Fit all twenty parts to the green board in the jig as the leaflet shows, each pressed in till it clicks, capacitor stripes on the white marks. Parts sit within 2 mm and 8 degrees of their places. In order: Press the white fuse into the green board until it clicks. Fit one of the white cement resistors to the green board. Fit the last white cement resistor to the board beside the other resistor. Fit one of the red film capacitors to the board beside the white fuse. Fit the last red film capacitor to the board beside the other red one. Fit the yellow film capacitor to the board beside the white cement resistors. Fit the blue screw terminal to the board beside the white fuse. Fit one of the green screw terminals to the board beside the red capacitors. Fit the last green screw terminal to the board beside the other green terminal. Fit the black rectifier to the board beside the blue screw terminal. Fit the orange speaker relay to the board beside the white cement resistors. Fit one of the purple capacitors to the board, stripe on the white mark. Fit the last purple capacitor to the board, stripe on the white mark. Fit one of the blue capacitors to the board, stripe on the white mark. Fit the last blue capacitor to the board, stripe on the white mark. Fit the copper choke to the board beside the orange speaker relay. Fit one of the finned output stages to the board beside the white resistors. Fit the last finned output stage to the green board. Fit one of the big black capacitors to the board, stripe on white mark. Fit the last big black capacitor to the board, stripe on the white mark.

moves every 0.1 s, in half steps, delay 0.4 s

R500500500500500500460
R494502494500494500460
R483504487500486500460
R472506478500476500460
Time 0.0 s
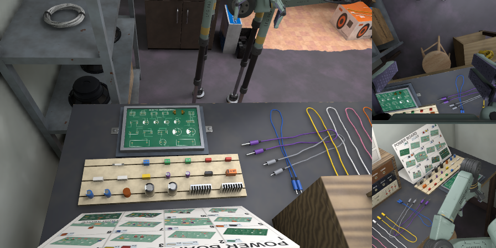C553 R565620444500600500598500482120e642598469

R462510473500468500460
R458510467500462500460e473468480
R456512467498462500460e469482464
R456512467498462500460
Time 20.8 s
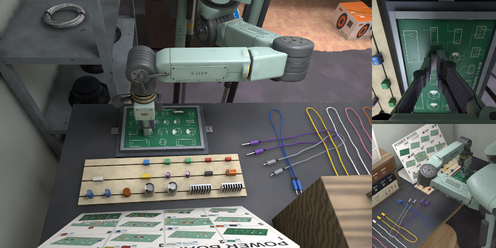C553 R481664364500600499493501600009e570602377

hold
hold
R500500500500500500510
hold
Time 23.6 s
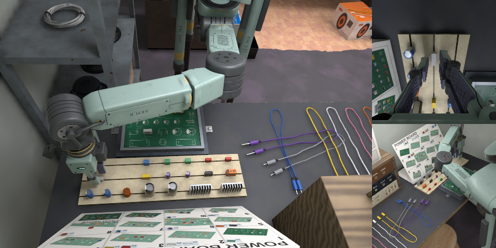C553 R451662324500600500492500600019e530608366

R500510500
hold
hold
hold
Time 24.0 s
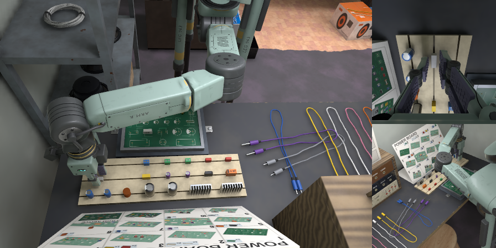C553 R451665324500600500492500600019e530610366

R500500500500500500481
hold
hold
hold
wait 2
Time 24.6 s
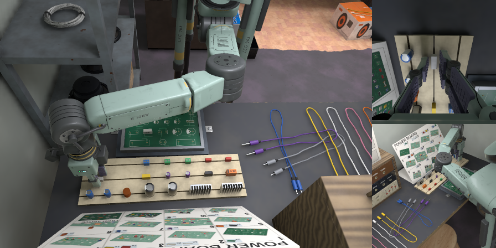C553 R451665324500600500492500600018e530610366

hold
hold
hold
hold
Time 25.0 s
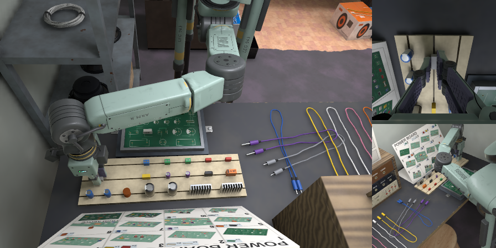C553 R451665324500600500492500600009e530610366

R500492500
R500478500
R509466517
R524462548
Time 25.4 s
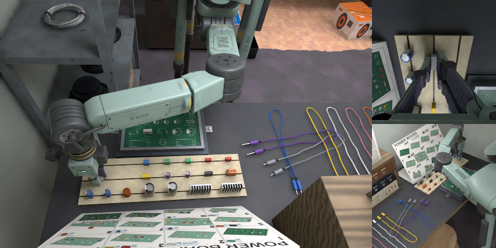C553 R451665324500600500492500600009e530610366

R537470574
R542484587
R545496593
R547500595504502500500
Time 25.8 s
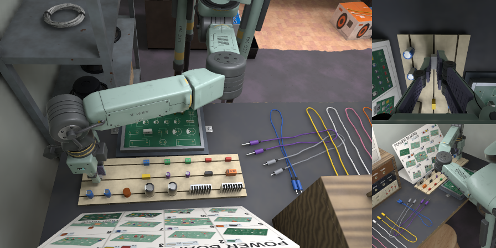C553 R452661326500600500492500600009e534606367

R547500593
R542502583
R533506570
R524514550
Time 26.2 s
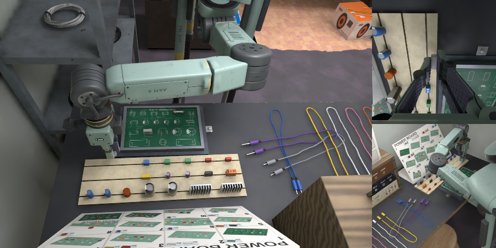C553 R461657345500600499493501600009e550601370

R514518529
R507516514
R502510504500500500500
R500504500
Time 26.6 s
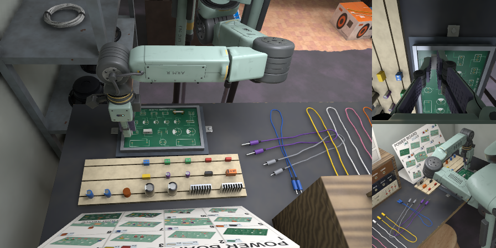C553 R469658361500600500493500600009e559600373

hold
hold
hold
R500502500498500502500
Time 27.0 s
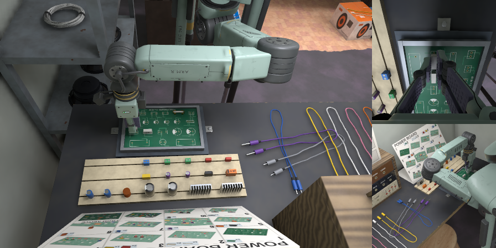C553 R470661363500600500493500600009e560600373

R500506500
R500508500
R500508500
R500510500
R500512500
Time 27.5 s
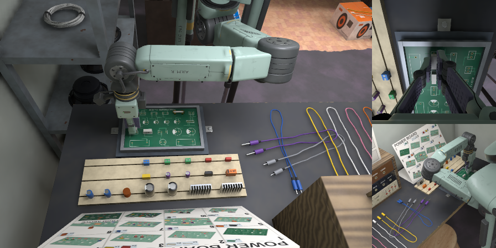C553 R470662363499600499493501600009e561601373

R500512500
R500512500
R500514500
R500516500
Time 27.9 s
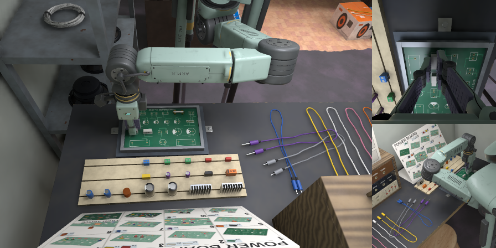C553 R470664363499600499493501600009e561602373

R500512500
R500506500
R500500500
hold
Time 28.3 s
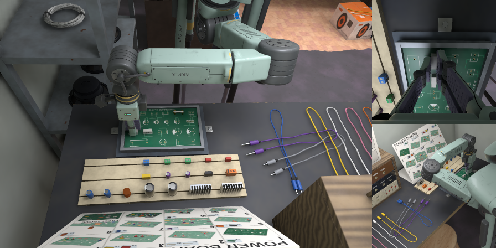C553 R470664363499600499493501600009e561602373

hold
R500498500500500502510
R500498500500500500509
R500500500
hold
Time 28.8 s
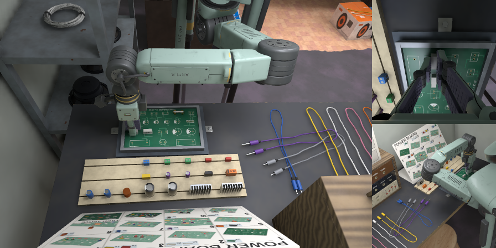C553 R470664363499600499493501600009e560602373

R500498500
R506484498e506502502
R518470495
R549468484
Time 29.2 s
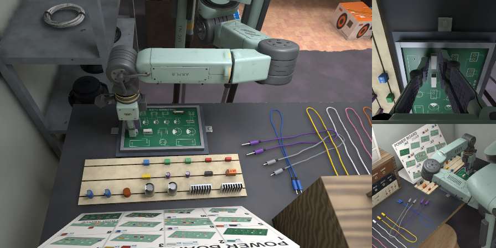C553 R470664363499600499493501600018e560602373

R582476476
R604490470502500500500
R610498468
R608502466
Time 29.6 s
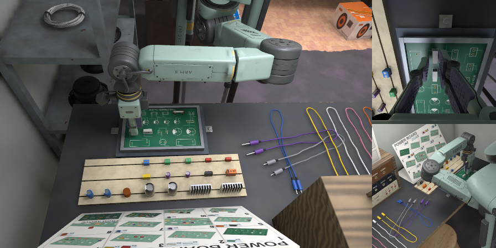C553 R475659362499600499493501600018e565601375

R610500468
R610500468
R608500468500498498500
R608502468
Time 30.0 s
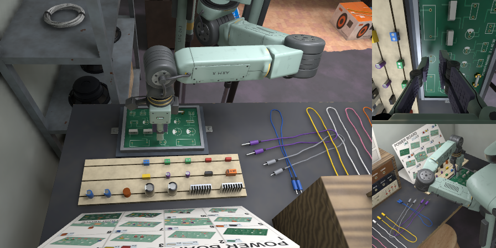C553 R497658355499600500493500600018e583604384

R608502468
R604500468
R592502471502500498500
R569510479
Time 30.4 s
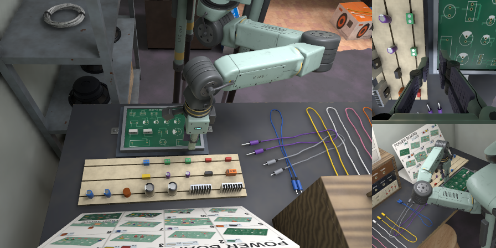C553 R520658349499600500493500600018e598607395

R549516484
R526516492
R508512497
R500508500
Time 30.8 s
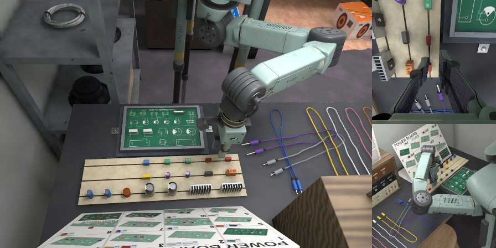C553 R539659343499600500493499600018e605611403

hold
hold
hold
R500510500
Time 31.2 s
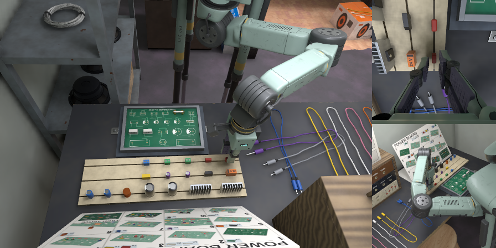C553 R542661342500600500493500600018e607612404

R502518502498500500500
R502518502
R502510500
hold
R500502500
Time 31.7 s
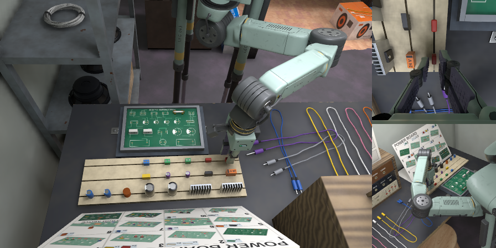C553 R542663342500600500493500600018e607613404

hold
hold
R500500500500500500482
hold
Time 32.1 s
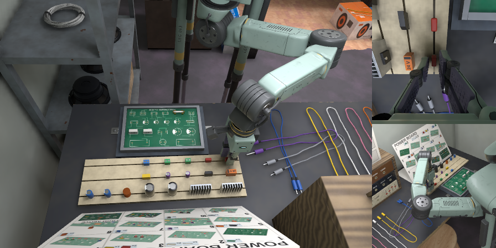C553 R542665342500600499493501600018e607614404

hold
hold
hold
hold
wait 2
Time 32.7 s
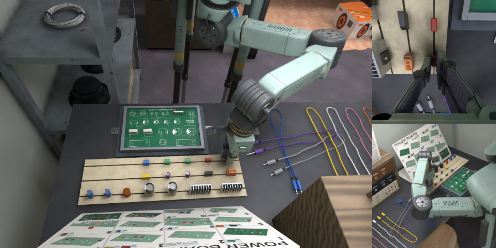C553 R542665342500600499493501600009e607614404

hold
hold
R500492500
R500478500
